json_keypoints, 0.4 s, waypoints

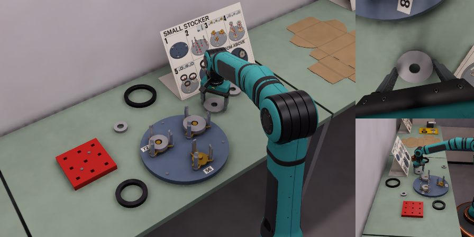R 712 9 816, 0 0 -100, 63 77 0, 87. Camera -428 429 1899, 70 -16 -69, -24 -97 -2
{"arm": {"points": [712.7, 9.7, 936.1, 678.5, -32.1, 816.3, 746.3, 50.9, 815.9]}}

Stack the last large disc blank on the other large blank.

{"arm": {"points": [695.6, 26.8, 1051.9, 664.8, -11.4, 932.1, 726.3, 63.9, 931.6]}}
